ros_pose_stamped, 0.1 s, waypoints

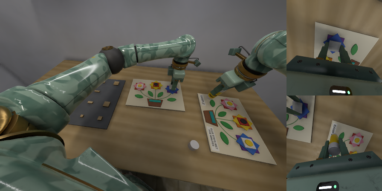R 621 -81 111, 22 15 -96, 76 -65 7, 29. L 635 108 40, 1 -1 -100, -91 -41 0, 35. Base. Head 32 49. Camera 206 41 413, 56 35 -75, 52 -85 0
right_pose: {position: {x: 0.6207, y: -0.0813, z: 0.1108}, orientation: {x: -0.898, y: -0.419, z: -0.132, w: 0.022}}
right_gripper: {position: 0.0288}
left_pose: {position: {x: 0.6347, y: 0.1079, z: 0.0401}, orientation: {x: 0.841, y: -0.541, z: 0.007, w: 0.002}}
left_gripper: {position: 0.0352}
base: {forward: 0.0000, left: 0.0000, turn_left: 0.000}
head: {pan: 0.551, tilt: 0.850}

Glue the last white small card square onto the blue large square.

right_pose: {position: {x: 0.6206, y: -0.0811, z: 0.1111}, orientation: {x: -0.898, y: -0.418, z: -0.132, w: 0.023}}
right_gripper: {position: 0.0189}
left_pose: {position: {x: 0.6349, y: 0.1062, z: 0.0274}, orientation: {x: 0.837, y: -0.548, z: 0.005, w: 0.001}}
left_gripper: {position: 0.0333}
base: {forward: -0.0001, left: 0.0006, turn_left: -0.001}
head: {pan: 0.544, tilt: 0.849}
